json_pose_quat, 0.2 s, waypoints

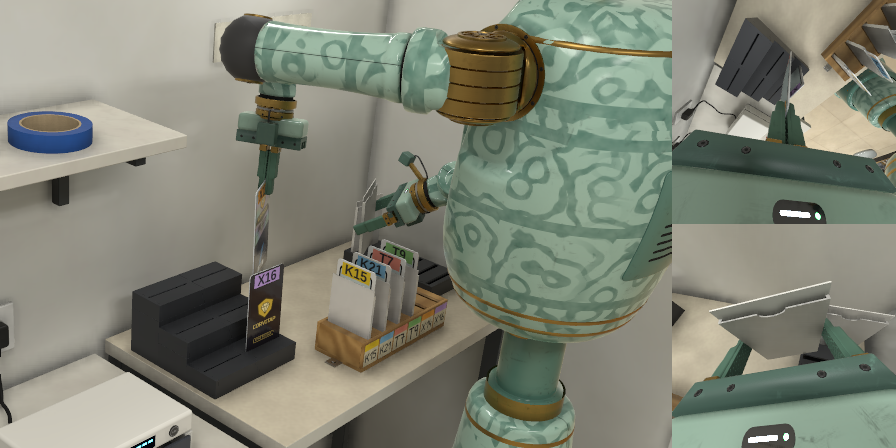R 536 -228 140, 79 29 -54, 42 -90 13, 93. L 472 143 304, -9 15 -99, -87 -50 0, 1. Base. Camera -607 1243 875, 59 -71 -38, -74 -67 10
{"right": {"position": [0.536, -0.228, 0.140], "rotation": [0.046, -0.849, -0.223, -0.476], "gripper": 0.093}, "left": {"position": [0.472, 0.143, 0.304], "rotation": [0.041, -0.861, 0.501, 0.075], "gripper": 0.001}, "base": [0.000, 0.000, 0.000]}

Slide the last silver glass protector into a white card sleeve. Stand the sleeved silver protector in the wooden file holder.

{"right": {"position": [0.527, -0.198, 0.143], "rotation": [0.062, -0.827, -0.300, -0.470], "gripper": 0.082}, "left": {"position": [0.467, 0.098, 0.330], "rotation": [0.019, -0.901, 0.429, 0.065], "gripper": 0.000}}
